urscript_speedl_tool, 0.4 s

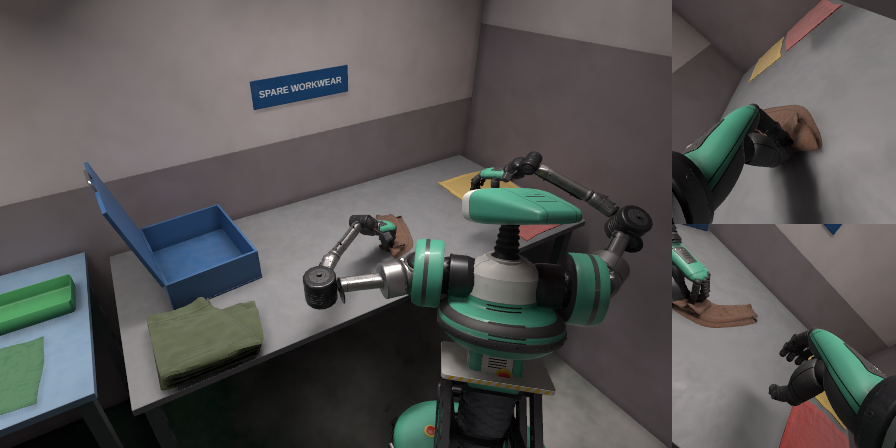R 491 800 1375, -14 98 16, -65 -21 73, 48, tips 15 15 125, 21 79 126, 4 78 126, -13 79 121, -27 81 109. L 158 979 1334, 12 98 17, -71 20 -68, 0, tips 15 -38 125, 21 -52 126, 4 -53 126, -12 -48 122, -28 -49 109. Base. Camera 1003, -2 55 84, 100 4 0

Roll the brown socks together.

speedl(in_tool([0.000, 0.000, 0.000, 0.00, 0.00, 0.00]), a=5) # right
rq_move(128) # right
set_thumb([0.000, 0.000, 0.000]) # right
set_index([0.000, 0.000, 0.000]) # right
set_middle([0.000, 0.000, 0.000]) # right
set_ring([0.000, 0.000, 0.000]) # right
set_little([0.000, 0.000, 0.000]) # right
speedl(in_tool([-0.005, -0.011, -0.017, -0.21, -0.02, -0.14]), a=5) # left
rq_move(255) # left
set_thumb([0.000, 0.000, 0.000]) # left
set_index([0.000, 0.000, 0.000]) # left
set_middle([0.000, 0.000, 0.000]) # left
set_ring([0.000, 0.000, 0.000]) # left
set_little([0.000, 0.000, 0.000]) # left
set_base([0.000, 0.000, 0.000])
